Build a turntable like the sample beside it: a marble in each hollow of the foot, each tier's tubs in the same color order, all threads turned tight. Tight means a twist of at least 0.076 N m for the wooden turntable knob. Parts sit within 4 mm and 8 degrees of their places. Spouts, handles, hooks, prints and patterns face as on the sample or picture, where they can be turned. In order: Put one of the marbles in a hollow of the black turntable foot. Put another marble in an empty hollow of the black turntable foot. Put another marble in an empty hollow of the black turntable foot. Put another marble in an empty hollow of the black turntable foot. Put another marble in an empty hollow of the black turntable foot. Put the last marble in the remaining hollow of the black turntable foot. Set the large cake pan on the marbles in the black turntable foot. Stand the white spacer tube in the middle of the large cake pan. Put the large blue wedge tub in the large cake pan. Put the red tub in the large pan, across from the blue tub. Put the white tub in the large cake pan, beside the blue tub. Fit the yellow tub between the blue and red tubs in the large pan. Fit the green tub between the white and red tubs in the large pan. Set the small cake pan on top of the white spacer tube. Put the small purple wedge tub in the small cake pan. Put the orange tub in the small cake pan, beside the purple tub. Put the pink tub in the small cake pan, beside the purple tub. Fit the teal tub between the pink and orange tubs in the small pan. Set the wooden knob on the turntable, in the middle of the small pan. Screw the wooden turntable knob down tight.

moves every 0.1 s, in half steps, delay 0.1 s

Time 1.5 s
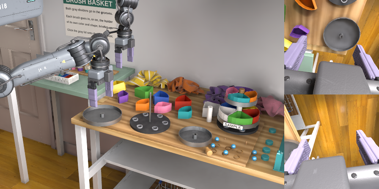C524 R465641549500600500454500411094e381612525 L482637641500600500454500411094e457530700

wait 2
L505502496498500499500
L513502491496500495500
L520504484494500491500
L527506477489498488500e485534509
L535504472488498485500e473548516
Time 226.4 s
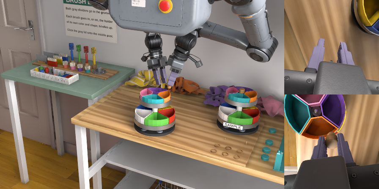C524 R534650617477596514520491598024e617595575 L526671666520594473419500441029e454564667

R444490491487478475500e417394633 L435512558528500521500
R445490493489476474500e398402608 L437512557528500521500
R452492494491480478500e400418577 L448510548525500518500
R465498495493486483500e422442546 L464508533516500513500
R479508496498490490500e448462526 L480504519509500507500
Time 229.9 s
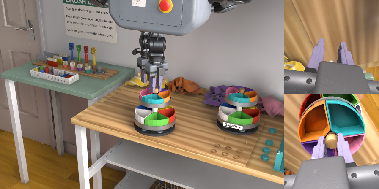C524 R518659615499600500427500432024e584557613 L509674682500600500419500441029e451561668

R500500500500398500500e502502499
R500500500500398500500e502502499
R500500500500398500500e498498501
R502500499500398500500e498498501
R501500502500398500500e496496502
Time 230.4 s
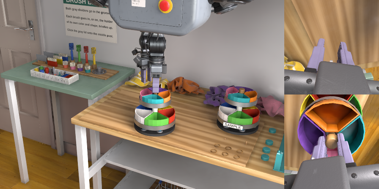C524 R518659615499600500516500401024e584557613 L509674682500600500419500441029e451561668

R501500502499400498500e497504499
R500500500499398498500
R500500500500398500500
R501500502500406500500e486472508
R500502500498442501500
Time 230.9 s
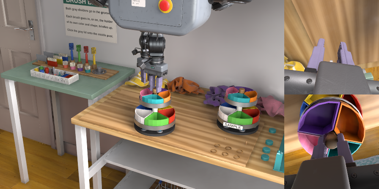C524 R518659615501600500590499456024e581553615 L509674682500600500419500441029e451561668

R500504500
R500506500
R500506500502500499500
hold
hold
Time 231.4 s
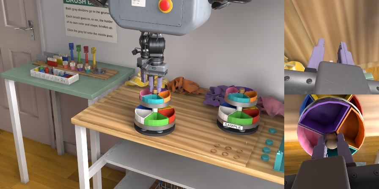C524 R518659615501600499593499464024e581553615 L509674682500600500419500441029e451561668

R500506500500544500500
R500506500500586500500
R502506499500600500500
R502506499500602500500
R502506499500604500500
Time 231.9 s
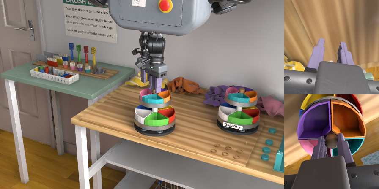C524 R518659615500600499556499417024e583558613 L509674682500600500419500441029e451561668

R502506499500604500500
R502506499500602500500
R502506499500602500500e506518493
R500506500500602500500
R500506500500604500500e499504498
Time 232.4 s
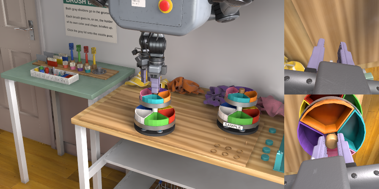C524 R518660615499600499455499411024e587567610 L509674682500600500419500441029e451561668

R500506500500604500500
R500506500500602500500e499502498
R500506500500602500500
R500506500500602500500e498500501
R500506500500604500500
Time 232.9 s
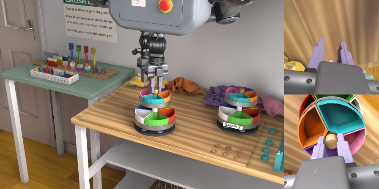C524 R518660615499600500401499486024e587567610 L509674682500600500419500441029e451561668

R500506500500604500500e496502500
R500506500500602500500e494496502
R500506500500602500500e494496502
R500506500500602500500e497504499
R500506500500602500500e497504499
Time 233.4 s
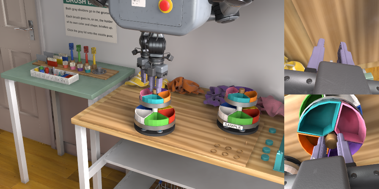C524 R518660615500600501425499567024e587566610 L509674682500600500419500441029e451561668

R500506500500604500500e497506497
R500506500500604500500e497502499
R500506500500602500500e496498502
R500506500500602500500e498502501
R500506500500604500500e497504499
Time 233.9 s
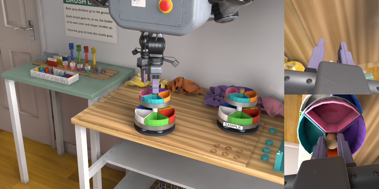C524 R518660615501600501522499598024e586566610 L509674682500600500419500441029e451561668

R500506500500604500500e499504498
R500506500500602500500e498496501
R500506500500602500500e501504497
R500506500500602500500
R500506500501596502500
